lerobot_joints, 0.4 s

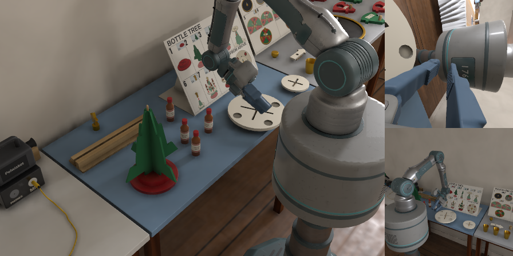R joints 15 60 108 -7 76 -67, 279 -96 134, -90 11 -42, -33 46 83, 21. Torso joints 288. Base. Camera -200 1055 1074, 43 -63 -65, -83 -56 0
{"j1.pos": 14.8, "j2.pos": 60.3, "j3.pos": 108.3, "j4.pos": -7.0, "j5.pos": 75.9, "j6.pos": -67.3, "grip.pos": 23, "t1.pos": 287.9, "forward.pos": 0.0, "left.pos": 0.0, "turn_left.pos": 0.0}

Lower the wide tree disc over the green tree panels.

{"j1.pos": 35.3, "j2.pos": 64.4, "j3.pos": 102.2, "j4.pos": 4.1, "j5.pos": 81.1, "j6.pos": -72.9, "grip.pos": 23, "t1.pos": 287.9, "forward.pos": 0.0, "left.pos": -0.1, "turn_left.pos": 0.0}
